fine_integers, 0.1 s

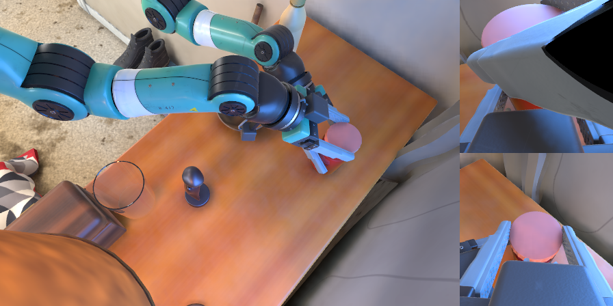R 516 227 122, 60 54 -60, 66 -75 -1, 59. L 525 228 46, 85 -13 -51, -16 -99 0, 60. Base. Camera 522 -81 600, -25 29 -92, 73 68 1
51559,22748,12247,-23850,-8984,-11905,5931,52476,22768,4576,26531,-2095,15194,6044,0,0,0

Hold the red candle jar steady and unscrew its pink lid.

51607,22699,12148,-20762,-12906,-10457,4943,52467,22764,4579,26412,-2043,15350,5074,-1,2,0
